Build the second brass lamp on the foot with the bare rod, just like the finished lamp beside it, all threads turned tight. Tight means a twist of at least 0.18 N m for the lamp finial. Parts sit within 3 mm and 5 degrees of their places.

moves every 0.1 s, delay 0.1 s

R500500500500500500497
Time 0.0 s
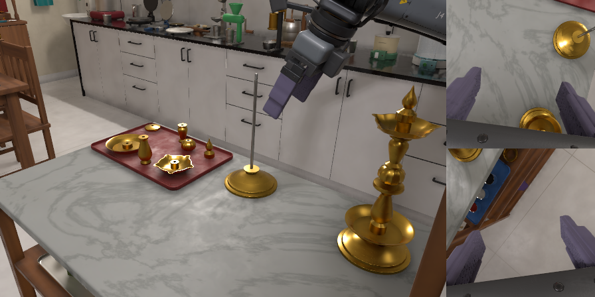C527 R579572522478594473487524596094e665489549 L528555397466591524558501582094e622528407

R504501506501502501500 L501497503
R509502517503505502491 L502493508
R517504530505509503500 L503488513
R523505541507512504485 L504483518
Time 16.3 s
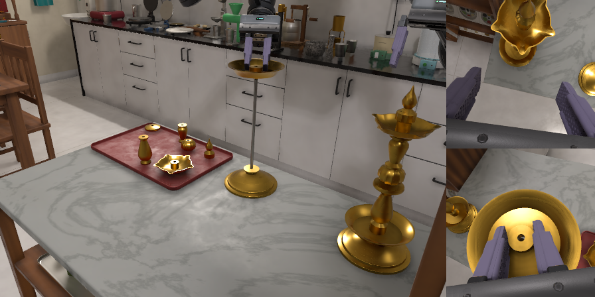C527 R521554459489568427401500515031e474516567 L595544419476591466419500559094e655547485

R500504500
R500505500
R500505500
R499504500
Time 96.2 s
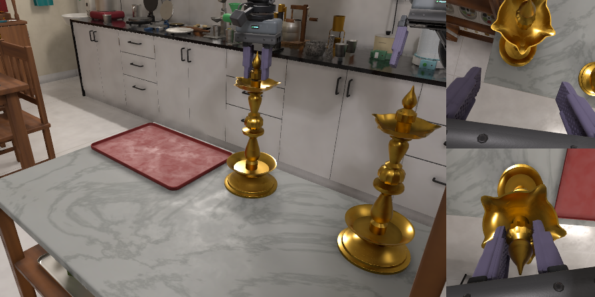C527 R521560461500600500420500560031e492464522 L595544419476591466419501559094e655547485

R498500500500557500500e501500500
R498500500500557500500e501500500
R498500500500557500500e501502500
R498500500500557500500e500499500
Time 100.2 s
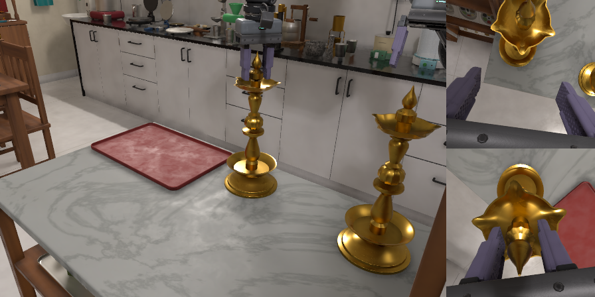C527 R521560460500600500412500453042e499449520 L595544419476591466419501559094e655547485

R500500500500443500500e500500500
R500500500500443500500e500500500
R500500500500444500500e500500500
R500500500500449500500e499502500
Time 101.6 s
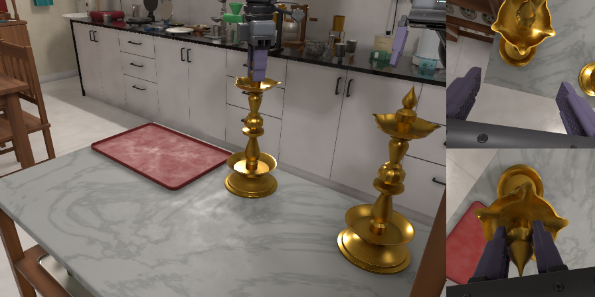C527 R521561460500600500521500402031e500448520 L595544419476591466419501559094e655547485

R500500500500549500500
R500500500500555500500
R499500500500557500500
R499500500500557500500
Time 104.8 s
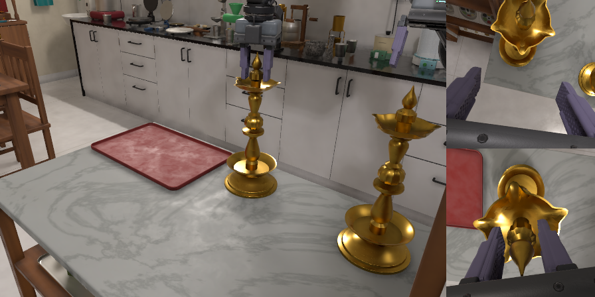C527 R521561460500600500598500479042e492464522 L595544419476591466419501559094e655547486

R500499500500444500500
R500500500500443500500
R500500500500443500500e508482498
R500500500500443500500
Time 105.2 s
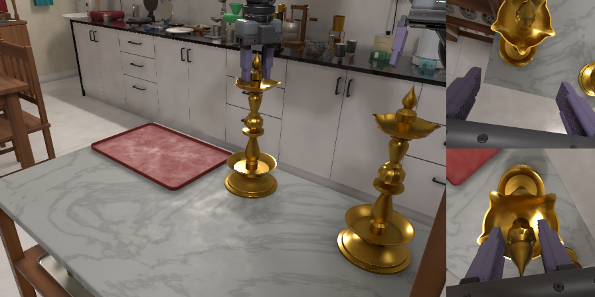C527 R521561460500600500586500552042e494458521 L595544419476591466419501559094e655547486

R500499500500444500500
R500500500500444500500
R499500500500444500500e506490499
R500500500500443500500e503497499
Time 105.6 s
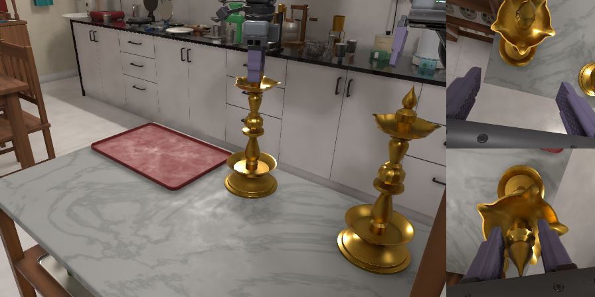C527 R521561460500600500516500599042e498451520 L595544419476591466419501559094e655547485

R500500500500443500500e499501500
R500500500500443500500e499502500
R500500500500444500500e501498500
R500500500500444500500e501498500
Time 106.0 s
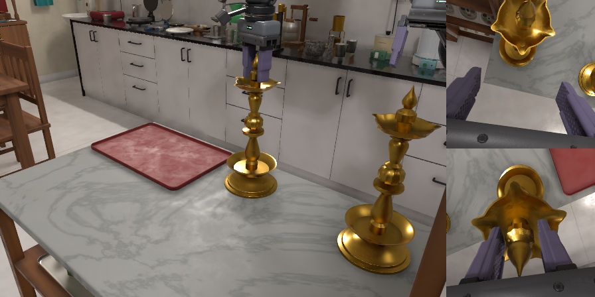C527 R521561460500600500434500575042e498450520 L595544419476591466419501559094e655547485

R500500500500443500500e499501500
R500500500500443500500e497503501
R500500500500444500500e500500500
R500500500500444500500e500500500
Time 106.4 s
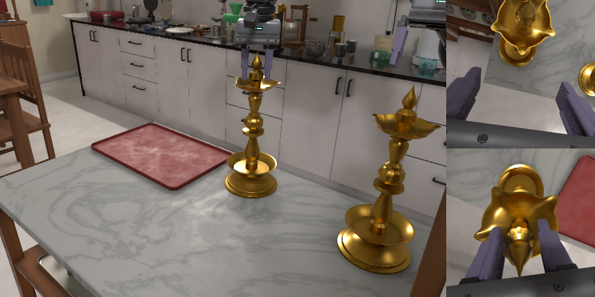C527 R521561460500600500401500488042e499450520 L595544419476591466419501559094e655547485

R500500500500443500500e500500500
R499500500500443500500e500499500
R500500500500443500500e500500500
R500500500500444500500e501498500
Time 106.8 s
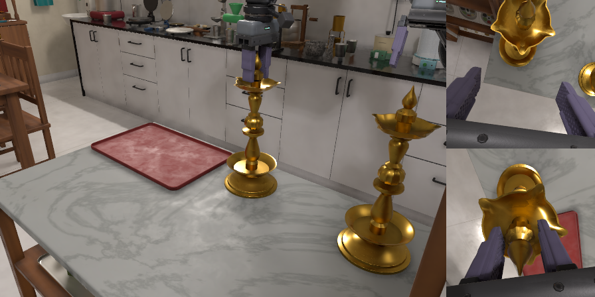C527 R521561460500600500446500416042e499450520 L595544419476591466419501559094e655547485

R500500500500450500500e501498500
R500499500500458500460
R500500500500475500460
R500500500500492500460
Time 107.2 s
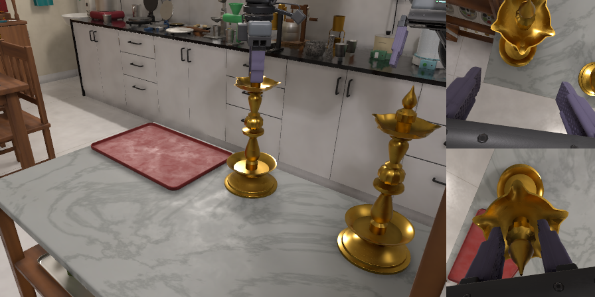C527 R521561460500600500512500401042e500448519 L595544419476591466419501559094e655547485

R500500500501499500463
hold
hold
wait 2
R500500501500519500500
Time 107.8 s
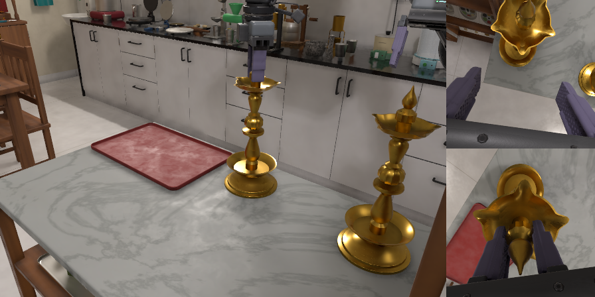C527 R521561460500600500515500401031e500448519 L595544419476591466419501559094e655547485

R500500501500538500500
R500500500500549500500
R500500500500555500500
R500500500500557500500
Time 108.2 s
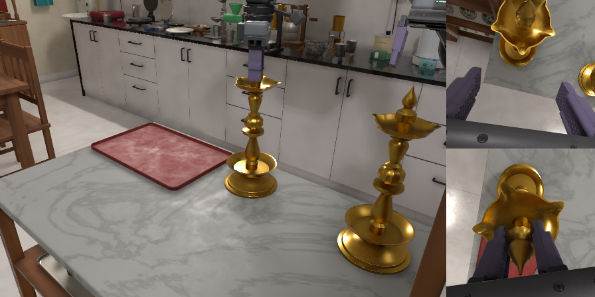C527 R521561460500600500457500409031e496454520 L595544419476591466419500559094e655547485

R500500500500557499500
R500500499499557499500
R500500499500557500500
R500500499500557500500
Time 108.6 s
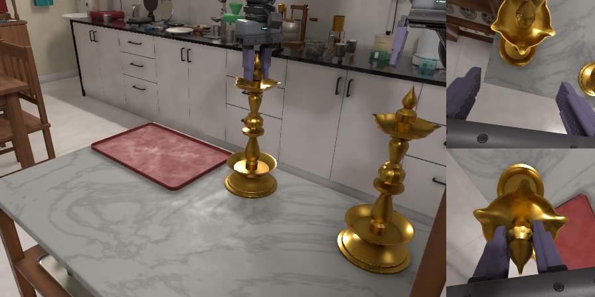C527 R521561461500600500403500475031e492462521 L595544419476591466419501559094e655547485

R499500499500557500500e498507501
R499500499499558500500e499499501
R499500499499557500500e499502501
R498500499500557500500e500500500
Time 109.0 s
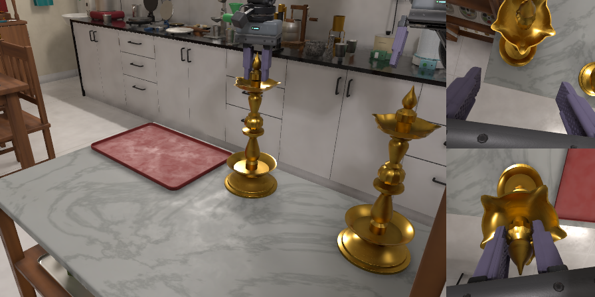C527 R521561461500600500413500549031e492464522 L595544419476591466419501559094e655547485

R498500499500557500500e499499500
R498500500500558500500e501499500
R498500500500558500500e501499500
R498500500500557501500e499501500
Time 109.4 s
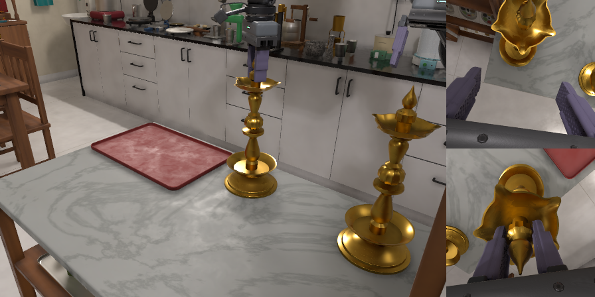C527 R522561460500600500483500598031e492464522 L595544419476591466419501559094e655547485

R498500500500557501500e499500500
R498500501500557500500e501496500
R498500501500557500500
R498500501500557500500e499501501
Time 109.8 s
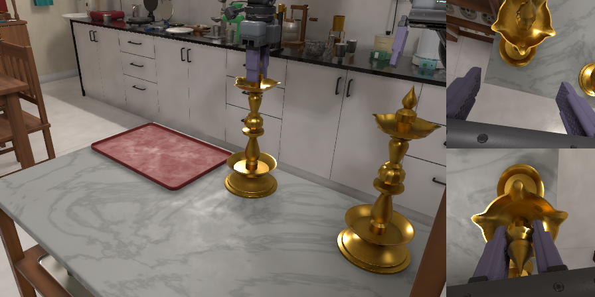C527 R522561460500600500572500569031e492465522 L595544419476591466419501559094e655547486

R498500502500558500500e502495500
R498500502500558500500e500500500 Le500501500
R499500502501556500500
R499500502501551500500
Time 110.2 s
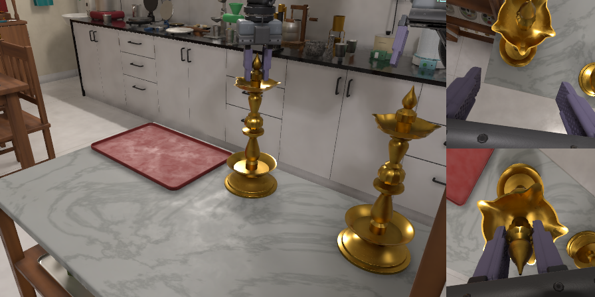C527 R521561460500600500600500499031e492464522 L595544419476591466419501559094e655547486

R499500502500543500511e497509502
R500500502500525500500 Le500500500
R500500502501508500500
hold
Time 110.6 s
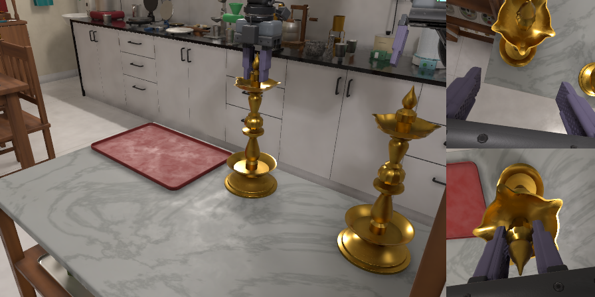C527 R521561460500600500580500441042e490470523 L595545419476591466419501559094e655547485

R500499499500497500500
R500501499500482500500e501494498
R501501500500464500500
R501500500500453500500e503484498
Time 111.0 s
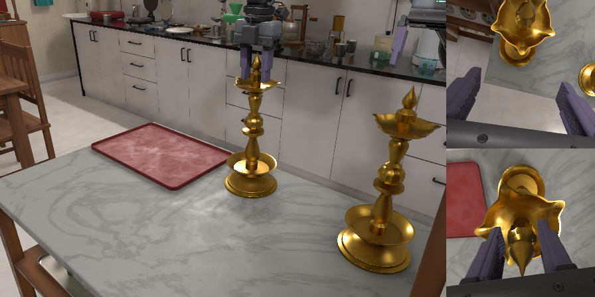C527 R521561460500600500587500450042e491468522 L595544419476591466419501559094e655547485

R500500500500447500500
R499499500500444500500
R500500501501444500500
R500500500501444500500e508483497
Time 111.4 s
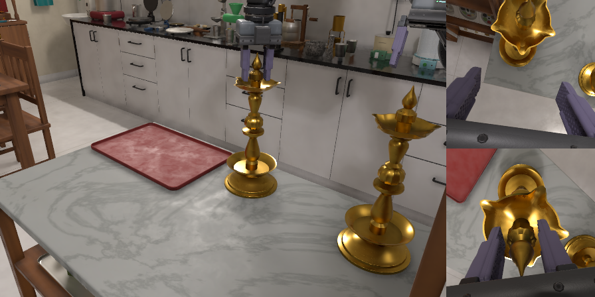C527 R521561461500600500593500536042e493461521 L595544419476591466419501559094e655547486

R500500499500444500500
R500500500500444500500
R500500500500444500500e509482498
R500500500500444500500
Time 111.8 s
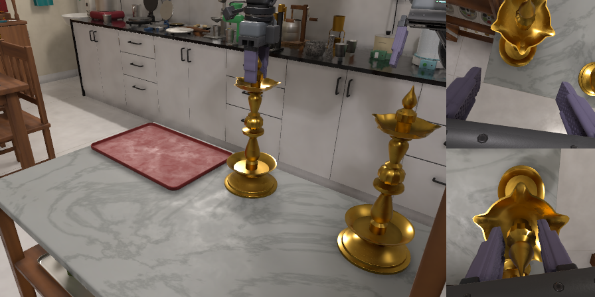C527 R521561460500600500533500594042e497453520 L595544419476591466419500559094e655547485

R500499500500444500500e506490499
R500500500500444500500e501498500
R499500500500444500500e498501501
R500500500500444500500e500499500
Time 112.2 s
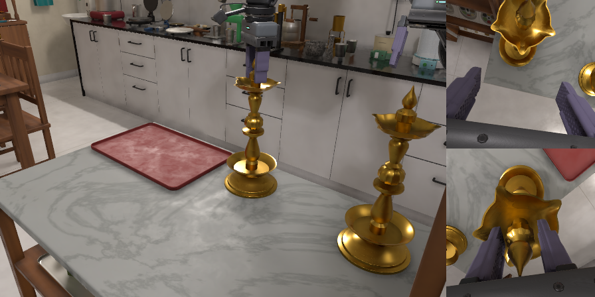C527 R521561460500600500450500586042e498451520 L595544419476591466419500559094e655547485

R500500500500444500500e500500500
R500500500500444500500e500500500
R500500500500444500500e500500500
R500499500500444500500e500500500
